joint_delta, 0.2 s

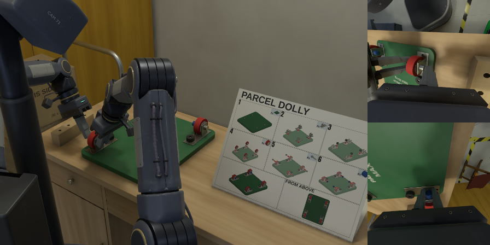R joints -39 46 -12 84 11 39 -43, 517 110 813, 19 41 -89, -90 43 0, 16. L joints 6 45 8 65 -1 82 -23, 550 176 812, -20 -41 -89, 38 80 -46, 0. Torso joints 337. Base. Camera -577 -381 1550, 85 18 -50, 20 -98 -2

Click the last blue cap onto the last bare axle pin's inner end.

R500501500497499504500514 B500500500
